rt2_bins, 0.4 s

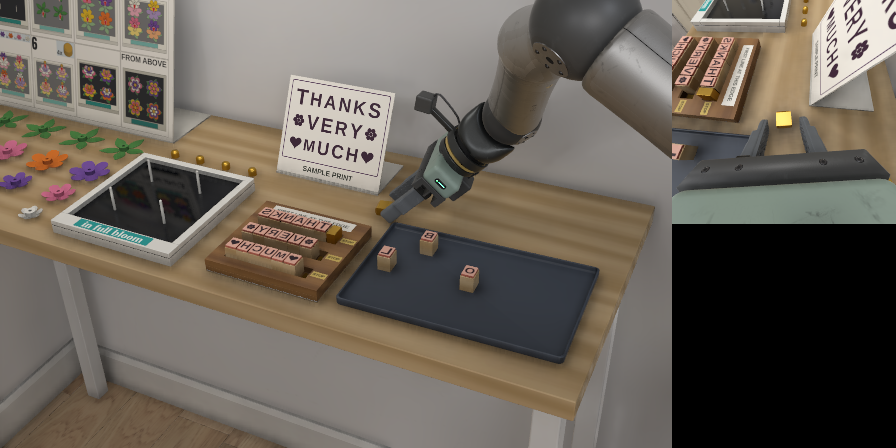R 655 -291 17, 69 13 -71, 18 -98 0, 44. Base. Camera 205 720 705, 40 -74 -55, -89 -45 -4

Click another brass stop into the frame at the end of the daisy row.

0 128 128 128 128 128 127 255 128 128 128
